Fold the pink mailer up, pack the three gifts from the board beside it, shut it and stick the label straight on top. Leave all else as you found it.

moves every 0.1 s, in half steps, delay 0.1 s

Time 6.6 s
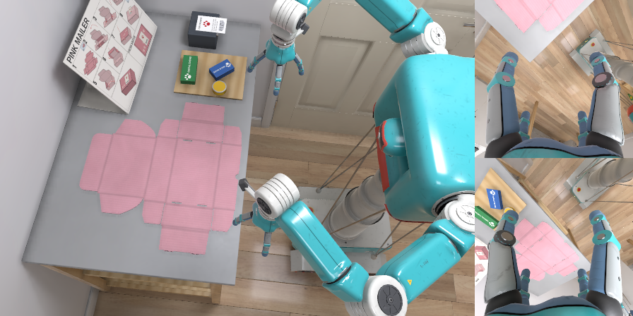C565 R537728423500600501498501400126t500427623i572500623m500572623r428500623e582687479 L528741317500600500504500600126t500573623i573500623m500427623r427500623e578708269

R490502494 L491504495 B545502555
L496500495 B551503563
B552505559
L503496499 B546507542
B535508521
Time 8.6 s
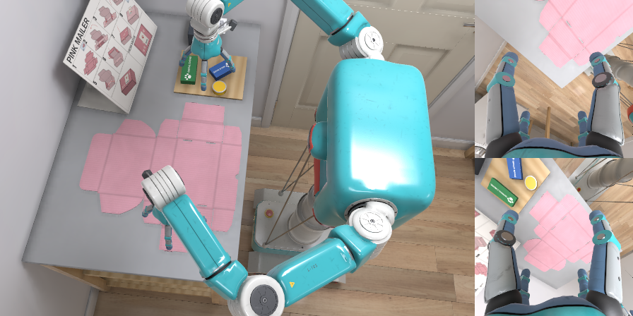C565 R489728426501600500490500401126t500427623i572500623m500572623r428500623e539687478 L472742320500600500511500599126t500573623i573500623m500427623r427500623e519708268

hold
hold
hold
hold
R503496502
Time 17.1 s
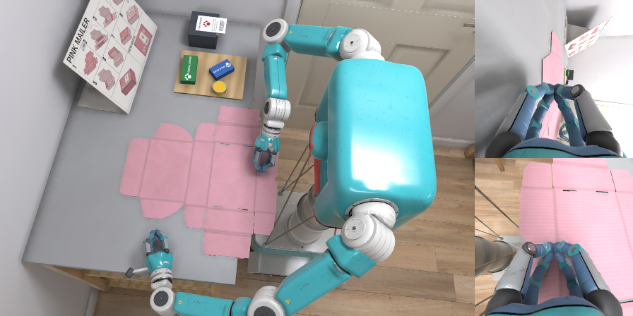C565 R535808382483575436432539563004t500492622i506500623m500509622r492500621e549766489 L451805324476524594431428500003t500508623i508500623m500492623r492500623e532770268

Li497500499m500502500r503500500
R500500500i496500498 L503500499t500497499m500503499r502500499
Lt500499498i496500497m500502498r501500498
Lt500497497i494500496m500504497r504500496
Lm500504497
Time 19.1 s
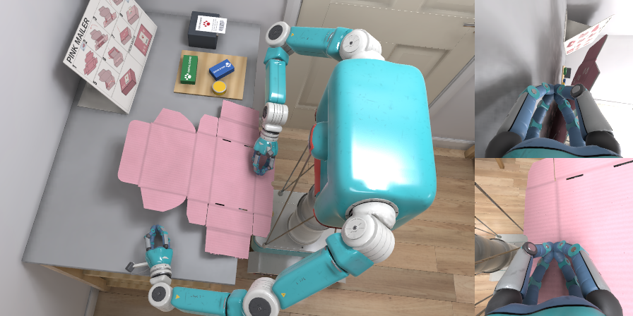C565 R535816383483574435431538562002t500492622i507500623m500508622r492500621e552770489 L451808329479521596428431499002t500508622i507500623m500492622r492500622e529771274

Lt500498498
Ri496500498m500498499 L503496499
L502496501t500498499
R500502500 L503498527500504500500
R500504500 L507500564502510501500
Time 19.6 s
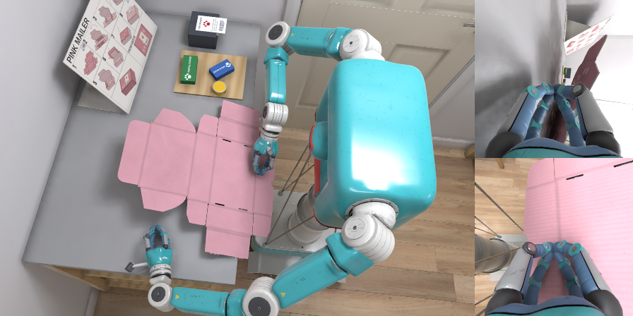C565 R535816383483574435431538562002t500492622i507500623m500508622r492500622e552770489 L451808329479521596428431499003t500508622i507500623m500492622r493500622e529771274

L509500588502514501500
R503502499t500497500i505500500m500505501r496500501 L508500590502514501500
R501490498 L508496571502510501500
R498476499t500495500i507500500m500507501r494500501 L508496546500506500500
R484462500t500493501i508500501m500511502r492500501 L507494525r504500499
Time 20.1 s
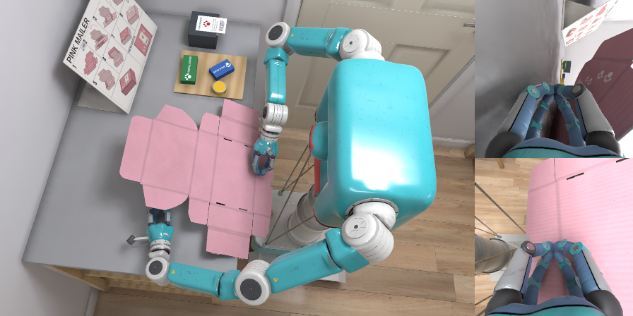C565 R535816383483574435432539562006t500490622i510500622m500509622r490500622e552770489 L452808349489519598428431506003t500508622i507500623m500492622r493500622e525771286

R465452501498502499500t500496501i505500501m500508502r495500501
R442450497499512495500t500490500i511500500m500511500r489500500 Lr504500498
R423454490496522491500t500496500i503500500m500502500r497500500e464468482
R418462485495528488500t500491500i509500500m500507499r491500500 L501498498
R424468484495528485500t500497500i503500500m500502500r497500500
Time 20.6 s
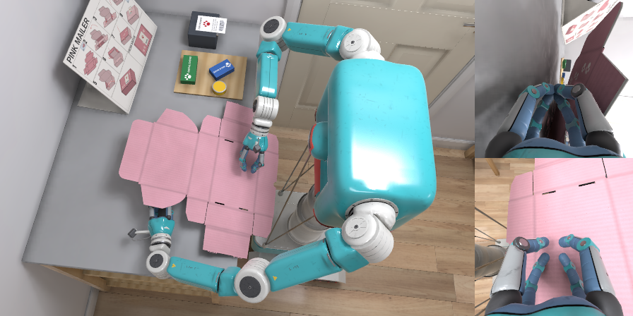C565 R522805382481574436439542567028t500480623i520500623m500521623r480500623e545762488 L453808352491519598428431507003t500508622i507500623m500492622r493500622e524771287

R450490490496520491500t500494500i506500500m500506500r494500500
R481516496t500498500i502500500m500503500r498500500
R500532500500502500500t500496500i504500500m500504500r496500500
R503536499t500498500
R502534501 L503490502r504500498
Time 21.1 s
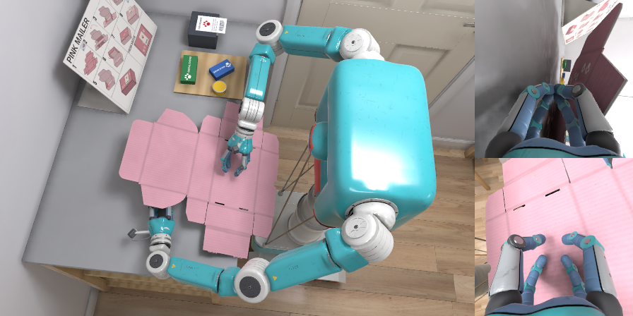C565 R511805379477574437452548574038t500474623i526500623m500525623r474500623e542763483 L453808352490519598428431507003t500508622i507500623m500492622r493500622e524771287

R504532500m500505501 L509480505
R504526500m500508503 L519460515502502501500
R504520500m500510503 L530442529503502502500
Rm500511504r496500502 L537440544503510506500
Rm500512504r495500503 L539450557502518513500
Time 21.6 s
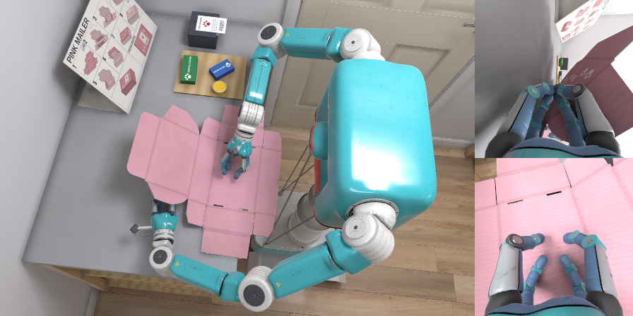C565 R510810379476574437452547574037t500472623i528500623m500522621r476500621e543765483 L457800355491517598429430506003t500508622i507500623m500492622r493500622e527772280

Rm500512504r493500503 L541460565499524518500t500497499
Rm500512504r491500503 L545468570498528520500
Rm500513504r491500503 L550472570499528518500
Rm500513504r490500503 L556474567497524512500
Rm500514504r489500503 L563478559496522507500
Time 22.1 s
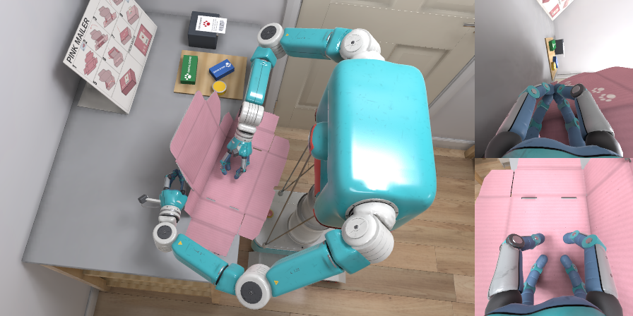C565 R511810380476574437452547574039t500472623i528500623m500524622r476500622e543765483 L468790371510517598443420520003t500508623i507500623m500492622r494500622e525770284

Rm500515504r488500503 L566480549494522503500
Rm500515504r487500503 L567484543491518499500
Rm500516504r487500503 L570488543490512501500
Rm500517504r486500503 L571496541487506502500
Rr485500503 L571506536486502504500
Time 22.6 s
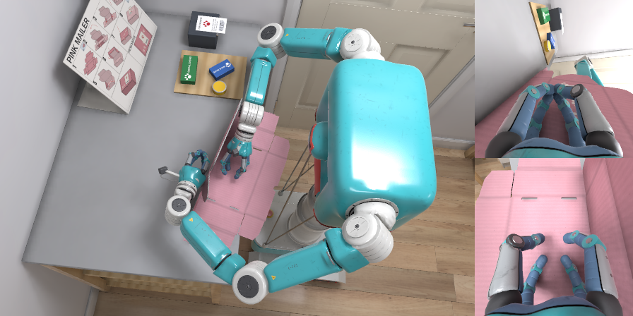C565 R511810380476574437452547574040t500472623i528500623m500525622r476500622e543765483 L486785385527523593451420534003t500508623i507500623m500492622r493500622e523768285

Rm500517503 L519514527
Rm500517503r486500503 L449520517505498499500
Rm500517503 L407526505512496495500
Rm500517503 L405530494513494494500
L416536482512488491500
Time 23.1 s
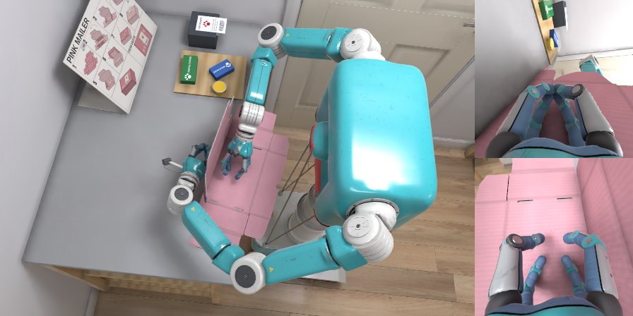C565 R511809379477574437452548573041t500472623i528500623m500527623r472500623e543765483 L484790391529525593451421536003t500508623i507500623m500492622r493500622e521769293

Rm500518503r487500504 L427552463509480484500
L437562445506474478500
L450568434503468474500
Rm500518502 L466558443500472477500
L483528469
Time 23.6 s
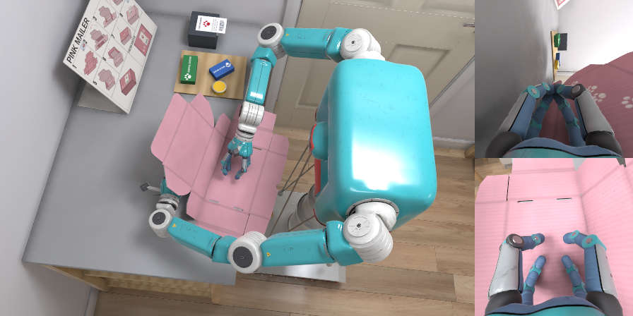C565 R511809379477574437452548573042t500472623i528500623m500527624r472500623e543765483 L465804380513514598433429519003t500508623i507500623m500492622r493500622e521770304

hold
hold
hold
R500518504502504501500 L488496465496500507500
R501518505503508499500 L477492427491500516500
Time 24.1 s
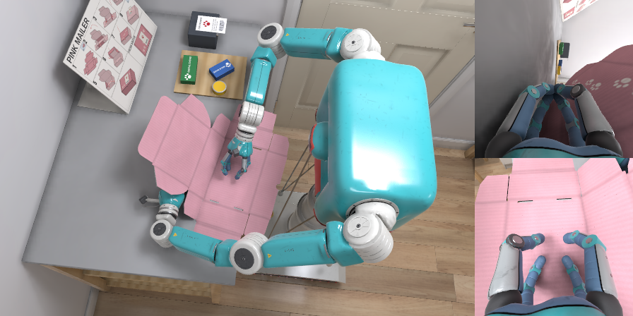C565 R511809379477574437452548573043t500472623i528500623m500528623r472500623e543765483 L463808376509514599428432516003t500508623i507500623m500492622r493500622e521771304

R511516509503522499500 L474492400488492516500
R520512514503536499500 L480494387487484515500
R519502511501530498500m500516502 L494490381479484516500
R512490507501514498500m500515502r487500502 L510488386468488516500
R505484503m500512501r490500501 L529492406455492511500
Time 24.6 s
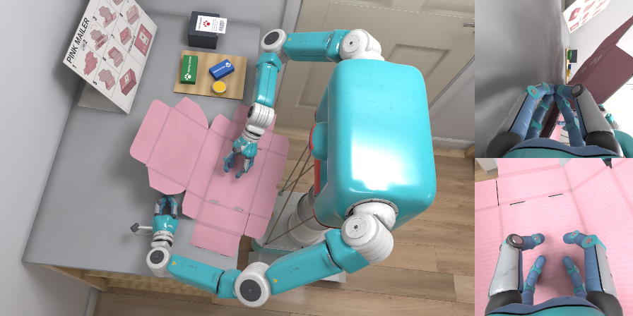C565 R513809381465574442466547581046t500472623i528500623m500532624r470500625e548772482 L458807350497528596437425520003t500508623i507500623m500492622r493500622e526770281

R499482495500500500500m500507501r494500500 L545494434449496505500
R489486464500492500500m500498500r505500498 L556496467451500502500
R480494431500482500500m500489499r510500498 L559502494459500499500
R475498419500478500500m500487498 L554512506467500497500
R477502424500480500500m500490498r506500499 L544518507474500497500
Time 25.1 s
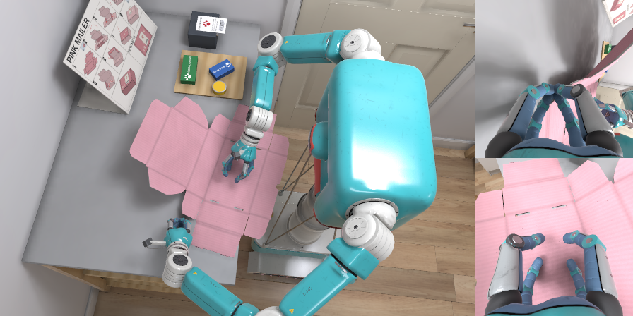C565 R511806373468574441463547580053t500472623i528500623m500538625r466500624e542770476 L469807334491565575440436548003t500508623i507500623m500492622r493500622e533755256

R486514455 L527522506485500498500
R498524487 L513526501
R503516499 L518516497
R502504501500498500500m500499500 L527508493e511492485
R500504500500492500500 L530506487e513490482
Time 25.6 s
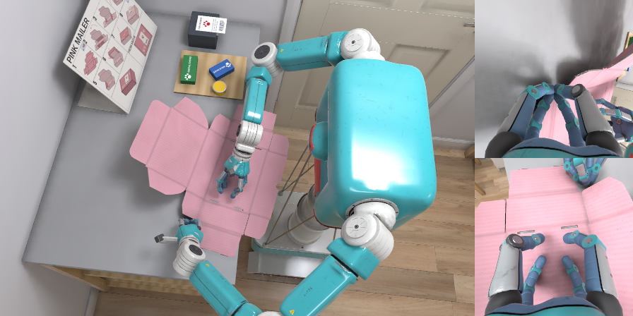C565 R508809363474574439456547576042t500472623i528500623m500528623r473500623e538770466 L476813335492574567439443555001t500508623i507500623m500493622r493500622e533752254

R500502500500486500500e490482506 L528506484m500501499r504500498e517496482
R501502503500484500500m500502501r497500501 L526506483e519500483
R499502502500482500500t500499500i501500500m500504501r495500501 L524506482
R502502501500482500500m500505501 L523506483i495500497r504500498
R501498503502486501500t500498500i502500500m500507501r493500501 L518504485m500500499
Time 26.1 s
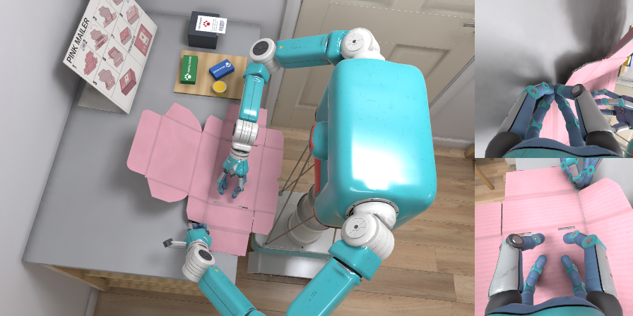C565 R508810362482574436447548570041t500472623i528500623m500526623r474500623e536766467 L483813331492574567439444555001t500508623i507500623m500494621r492500622e537749249

R502478513506496497500t500498500i502500500m500507501r492500501 L487488490
R504458530514508492500t500497500i503500500m500508501r492500501 L456474496503500499500r504500498
R508458562528526484500t500498500i502500500m500503500r497500500 L451470497509498501500
R513474593540542475500t500498500i502500500 L465480493512498503500
R515484606546550471500m500499500r501500500 L474486492515498502500
